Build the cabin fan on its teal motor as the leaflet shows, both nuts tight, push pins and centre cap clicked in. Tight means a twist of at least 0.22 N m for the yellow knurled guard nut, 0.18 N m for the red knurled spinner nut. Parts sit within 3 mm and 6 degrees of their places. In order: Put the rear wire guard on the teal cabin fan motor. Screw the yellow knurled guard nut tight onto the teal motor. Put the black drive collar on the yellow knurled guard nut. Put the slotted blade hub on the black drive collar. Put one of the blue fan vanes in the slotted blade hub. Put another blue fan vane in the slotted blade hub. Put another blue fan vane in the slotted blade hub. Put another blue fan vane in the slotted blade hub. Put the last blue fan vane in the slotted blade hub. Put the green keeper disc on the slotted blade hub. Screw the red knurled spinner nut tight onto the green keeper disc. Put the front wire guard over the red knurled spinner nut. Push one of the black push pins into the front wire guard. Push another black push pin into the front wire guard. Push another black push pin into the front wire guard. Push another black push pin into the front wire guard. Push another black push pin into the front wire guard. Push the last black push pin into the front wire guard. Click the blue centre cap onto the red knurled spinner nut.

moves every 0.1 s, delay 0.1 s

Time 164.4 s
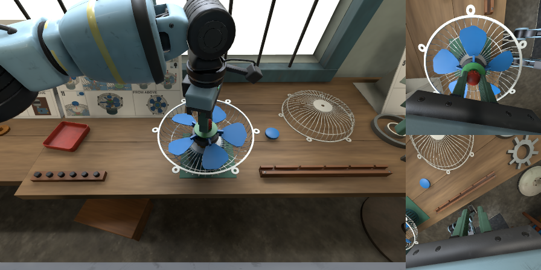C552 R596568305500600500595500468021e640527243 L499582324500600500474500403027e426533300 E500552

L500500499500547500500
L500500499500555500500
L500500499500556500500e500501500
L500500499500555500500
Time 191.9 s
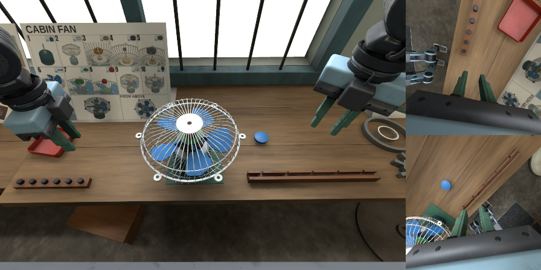C552 R562571310499600500587500451026e626520266 L418588312501600500488500599026e363541260 E500552

R554497488500458499500 L445520489500495500500
R552497489500460499500 L445520489500495500500
R541497491500467500500 L445521489500495501500
R528498494500477500500 L448520491500496501500
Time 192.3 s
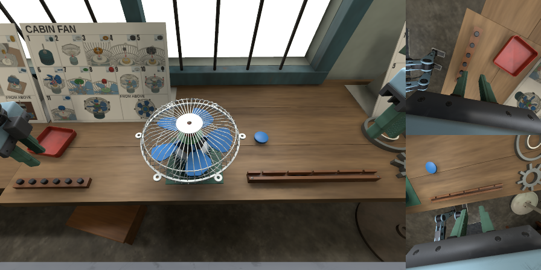C552 R586569305500600500599500512026e638528249 L394597307501600500480500598026e355542241 E500552

R515499498500488499500 L458515493500497500500
L470511494500497500500
L485506497
hold
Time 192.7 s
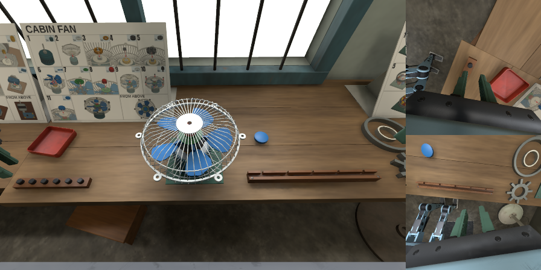C552 R594568303500600500594500534026e640530243 L374604303501600500474500597026e353542230 E500552

hold
hold
hold
hold
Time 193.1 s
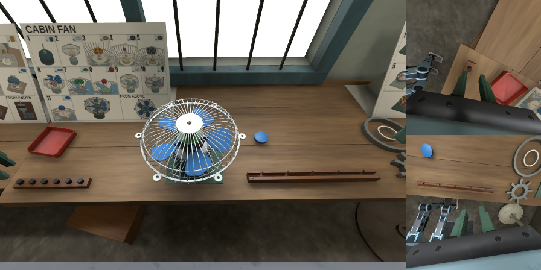C552 R594568303500600500594500533026e640530243 L374604303500600500474500597026e353542230 E500552

hold
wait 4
L501509496500500500495
L501517492
L500519492
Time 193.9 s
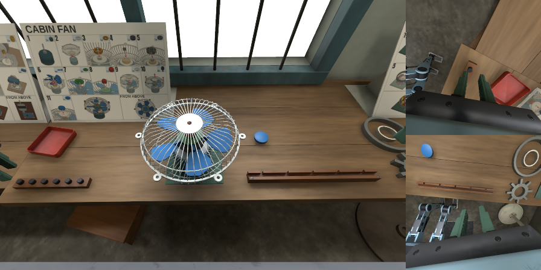C552 R594568303500600500594500533026e640530243 L374607302500600500474500597021e353542230 E500552

L500517496
L500516498
L500513499
L500508500
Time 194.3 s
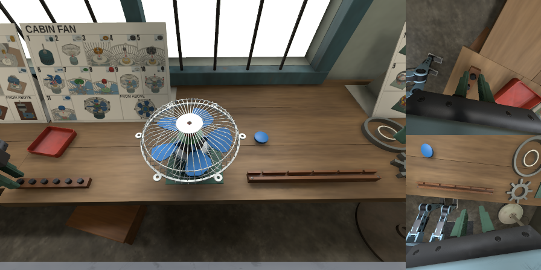C552 R594568303500600500594500533026e640530243 L374615301500600500474500597021e353543229 E500552

hold
hold
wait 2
L500500500500500500478
hold
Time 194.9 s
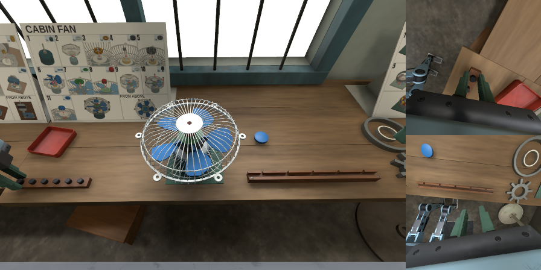C552 R594568303500600500594500533026e640530243 L374615301500600500474500597019e353543229 E500552

hold
hold
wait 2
L500491500
L500482500
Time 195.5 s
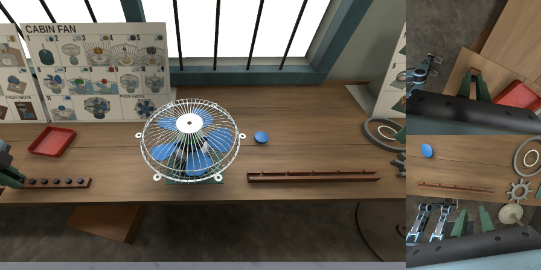C552 R594568303500600500594500533026e640530243 L374615301500600500474500597013e353543229 E500552

L502478500
L505477501
L516475504500502500500
L528474507500503500500
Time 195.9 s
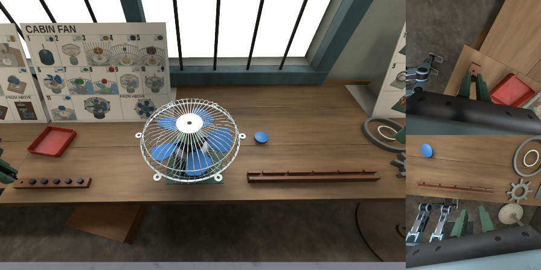C552 R594568303500600500594500533026e640530243 L375606301500600500474500597013e352542228 E500552

L541475510500504500500
L550478512499504500500e507498534
L554479513499505500500e510496539
L555478513500505500500e514496542
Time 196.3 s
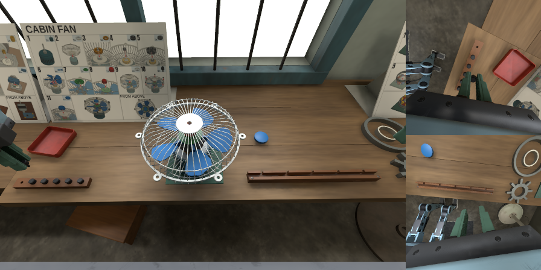C552 R594568303500600500594500533026e640530243 L392596305500600500480500598013e354542239 E500552

L556478512500505500500e517496543
L555478513500505499500e521494544
L555478513500505499500
L555478513500505500500
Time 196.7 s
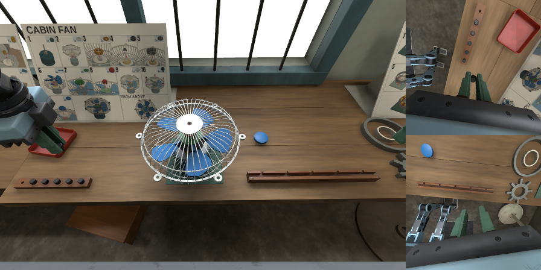C552 R594569304500600500594500533026e640530243 L420585312500600500488500599013e365539263 E500552

L555478513500505500500
L554479513500505500500e538487541
L549482511500505500500
L542486509500504499500
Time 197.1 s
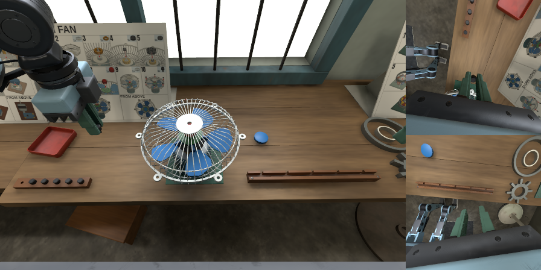C552 R594568303500600500594500533026e640530243 L441576317500600500495500600013e377536277 E500552

L532496507500503499500
L521506505
L511514503
L505516501500501500500
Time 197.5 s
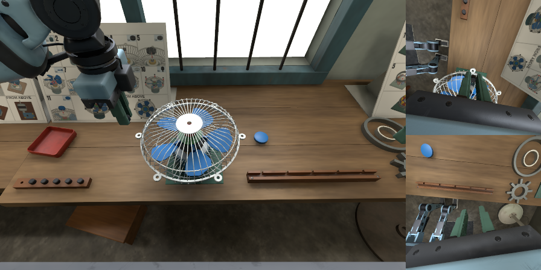C552 R594568303500600500594500533026e640530243 L456575320500600499500501600013e389535287 E500552

L501511500
hold
hold
hold
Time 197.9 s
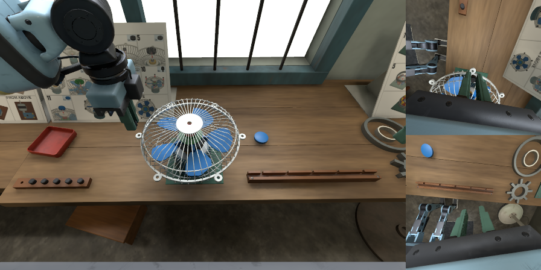C552 R594568303500600500594500533026e640530243 L457578320500600499500501600013e389536287 E500552

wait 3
L500507500
L501515499
L500515499
L500512499
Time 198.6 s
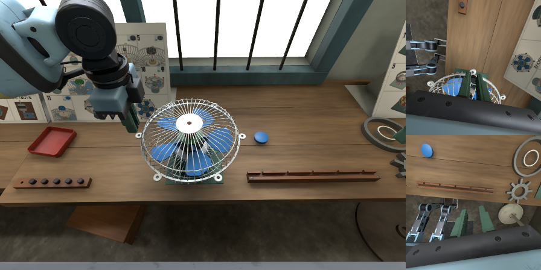C552 R594568303500600500594500533026e640530243 L457582320500600499500501600013e389539287 E500552

L500510500501500499500e499500499
L500509500e497501498
L500510500
L500511500
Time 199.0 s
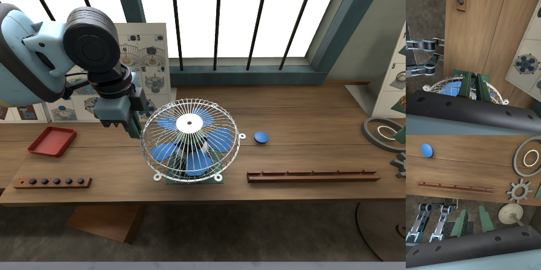C552 R594568304500600500594500533026e640530244 L457586320501600501500499600013e388540287 E500552

L500509500
hold
R500500500
hold
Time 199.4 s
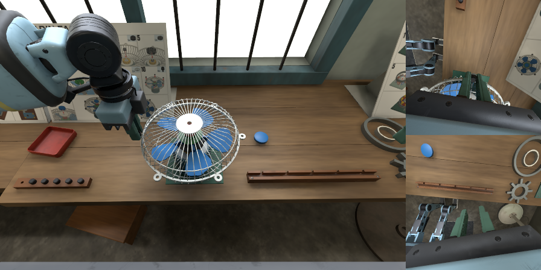C552 R594568303500600500594500533026e640530244 L457587320501600500500500600013e388540287 E500552

hold
hold
L500502500
L500499500
L500498500
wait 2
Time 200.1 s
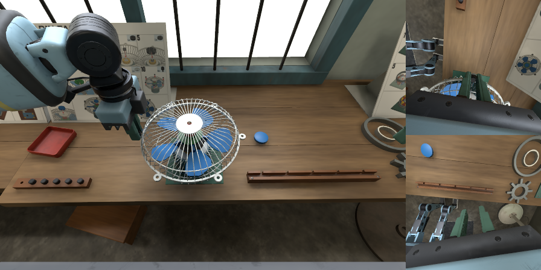C552 R594568303500600500594500533026e640530243 L457587320501600500500500600013e388540287 E500552

L500500500
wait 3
L500500500500500500510
L500500500500500500509
hold
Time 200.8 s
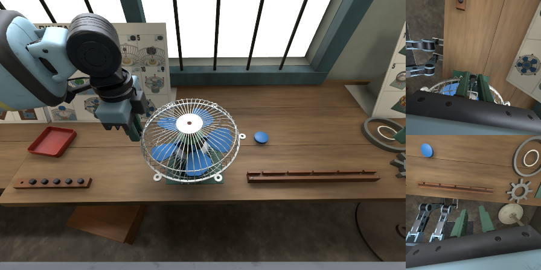C552 R594568303500600500594500533026e640530243 L457587320501600500500500600022e388540287 E500552

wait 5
L499500499
hold
hold
hold
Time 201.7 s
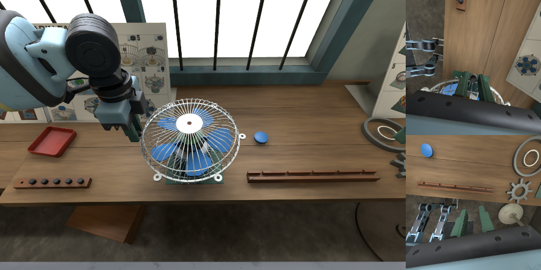C552 R594568303500600500594500533026e640530243 L457587320501600500500500600022e388540286 E500552

L501491500
L501482501
L499479501
L496481500
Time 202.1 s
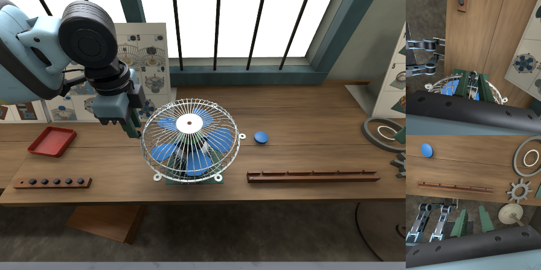C552 R594568303500600500594500533026e640530243 L457581320501600500500500600022e388538287 E500552

L490484497
L483488496
L473498493
L464508491
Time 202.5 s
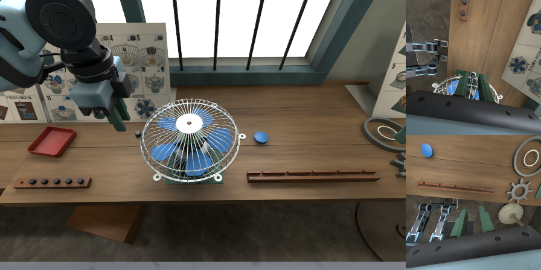C552 R594568303500600500594500533026e640530243 L449577318501600500500500600022e382536282 E500552

L455517489e468506470
L450520488
L448521487
L449521487
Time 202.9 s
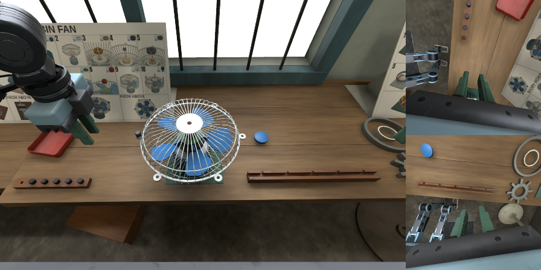C552 R594568303500600500594500533026e640530243 L431584314501600500500500600022e371539271 E500552

L448522487
L448522487
L449521487
L449521487
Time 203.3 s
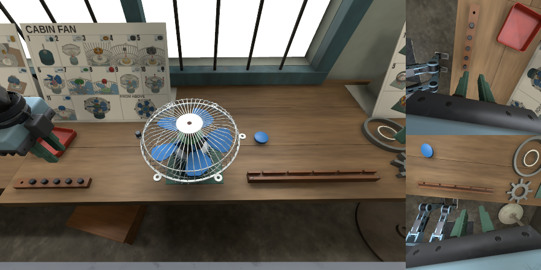C552 R594568303500600500594500533026e640530243 L405594307501600500501500600022e357543247 E500552

L450520488
L454519489
L464515491500499501500
L476510494
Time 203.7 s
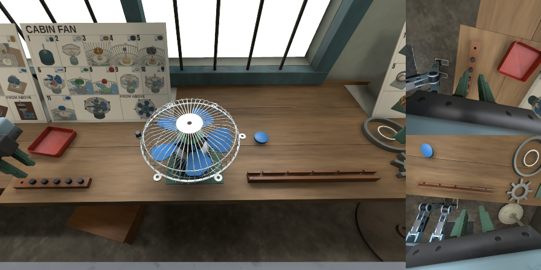C552 R594568303500600500594500533026e640530243 L385603302500600500500500600022e353543232 E500552

L488505497
hold
hold
hold
hold
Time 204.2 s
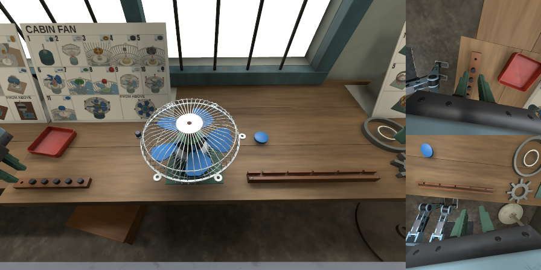C552 R594568303500600500594500533026e640530243 L382604301500600500500500600022e353542230 E500552

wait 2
L500509500
L500519500
L500520500
L500517501
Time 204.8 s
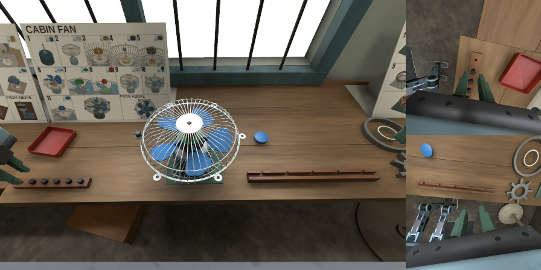C552 R594568303500600500594500533026e640530243 L382608301500600500500500600022e353543231 E500552

L500515500
L500513500
L500508500
hold
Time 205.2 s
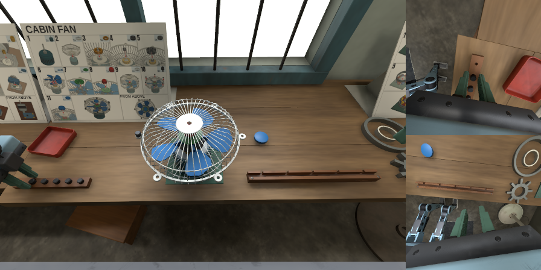C552 R594568303500600500594500533026e640530243 L382615301500600500500500600022e353544232 E500552

hold
hold
hold
L500500500500501500478
hold
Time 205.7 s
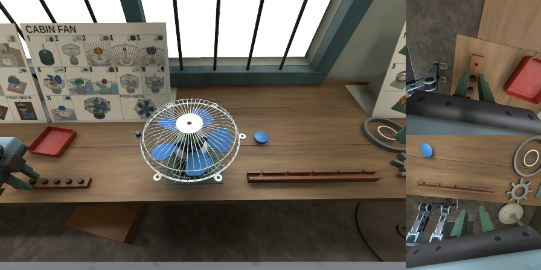C552 R594568303500600500594500533026e640530243 L382616301500600500500500600015e353545232 E500552

hold
hold
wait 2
L500491500
L501482501
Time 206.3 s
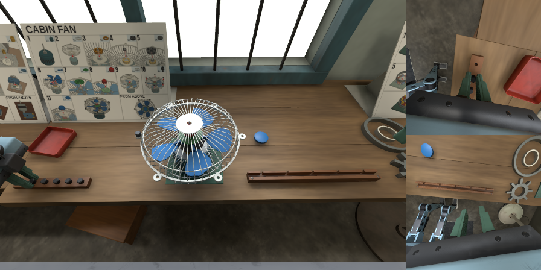C552 R594568303500600500594500533026e640530243 L382615301500600500500500600012e353545232 E500552

L502478501
L505476503500501500500
L515475508499505500500e501496512
L527474515499509500500e505497525
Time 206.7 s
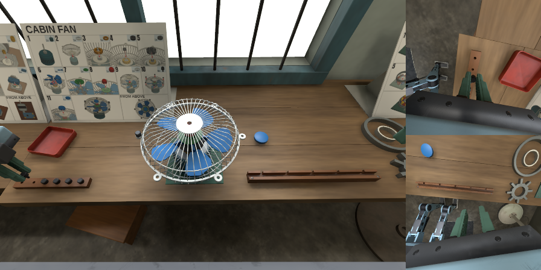C552 R594568303500600500594500533026e640530243 L384605302500600500502500600012e353543232 E500552

L539476521500513500500e509500535
L547479524500515500500e514500544
L551481526500516500500e519499549
L551480527500517500500e522497548
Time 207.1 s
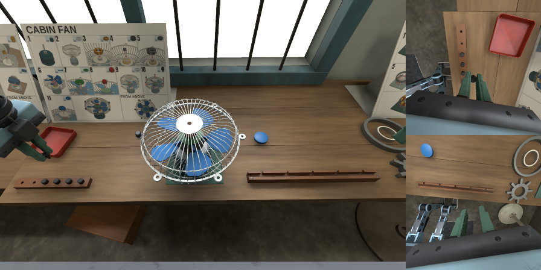C552 R594569303500600500594500533026e640530243 L402595312500600500523500597012e357543247 E500552

L551479527500517500500e526495547
L551479526500517499500e530494546
L551480526500517499500e534494544
L551480527501517500500e539490542
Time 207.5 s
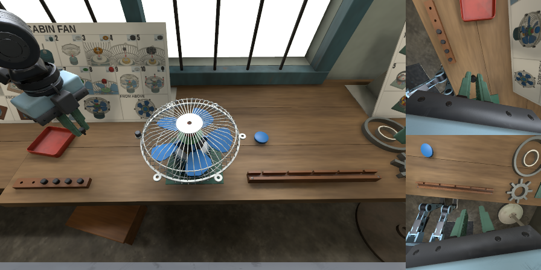C552 R594568303500600500594500533026e640530243 L425585323500600499547500588012e369540268 E500552

L552479528501517500500
L552479527501517500500
L552480526500517500500
L551480526501516500500
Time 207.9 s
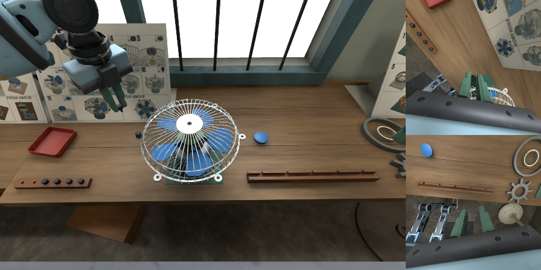C552 R594569303500600500594500533026e640530243 L448577336500600499569500573012e388537286 E500552

L548485525501516500500
L543492523501514500500e547490518
L533502518501511499500
L522512512501507499500
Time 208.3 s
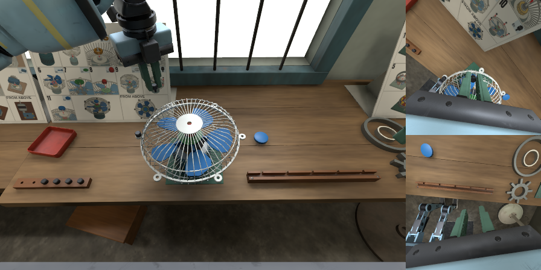C552 R594568303500600500594500533026e640530243 L468571346500600499583501555012e410532297 E500552

L511518507501504500500
L505520503500502500500
L502513501
hold
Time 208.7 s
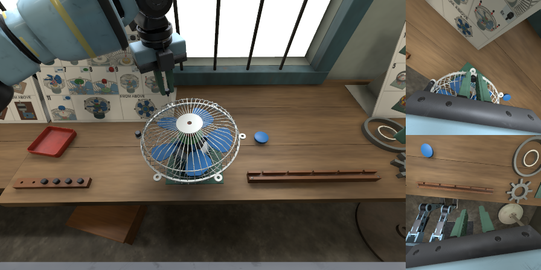C552 R594568303500600500594500533026e640530243 L473578349500600500586500550012e416535299 E500552

hold
hold
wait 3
L499507499
L499513498
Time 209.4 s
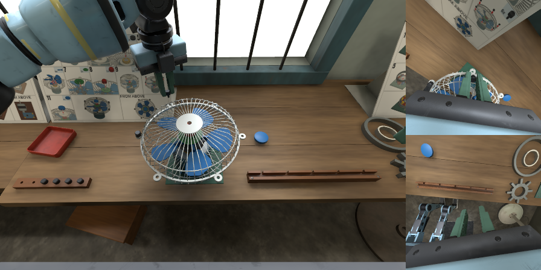C552 R594568303500600500594500533026e640530243 L473579349500600500586500550012e416535299 E500552

L499513499
L500509500
L501507499
L501506499
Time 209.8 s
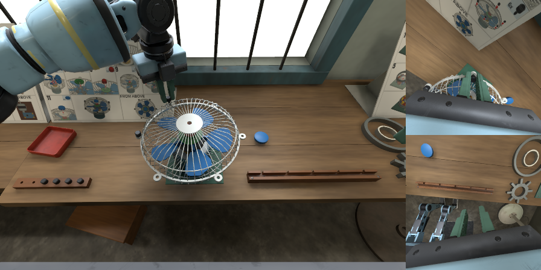C552 R594568303500600500594500533026e640530243 L473584348500600500586500550012e415539299 E500552

L500506500
L499508500
L499510500
L499511500
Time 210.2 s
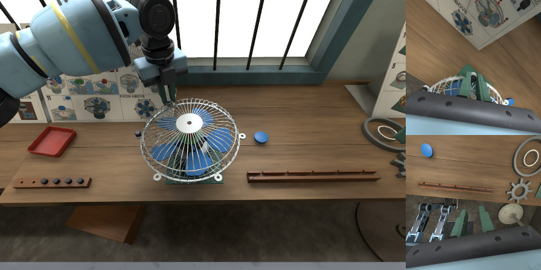C552 R594568303500600500594500533026e640530243 L473586348501600500586499550012e415540299 E500552

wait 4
L499504500
L499502500
L499500500
L499499500
L499498500
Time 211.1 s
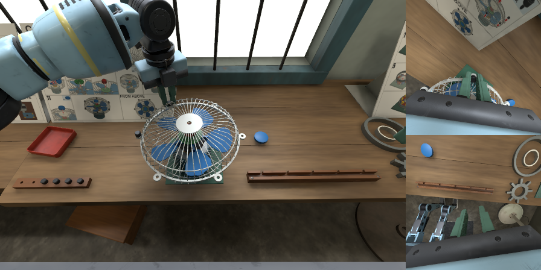C552 R594568303500600500594500533026e640530243 L473587348500600500586500550012e415540298 E500552

hold
hold
L500500500
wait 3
L500500500500500500510
hold
hold
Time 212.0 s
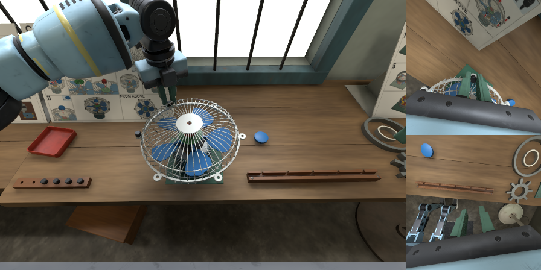C552 R594568303500600500594500533026e640530243 L473587348500600500586500550022e415540299 E500552

hold
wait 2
L500491500
L499482500
L498478499
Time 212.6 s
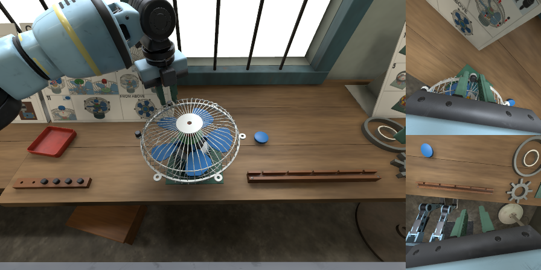C552 R594568303500600500594500533026e640530243 L473586348500600500586500550022e415540298 E500552

L496478498
L489479494500498500500
L480481489500496500500
L469492483500494500500
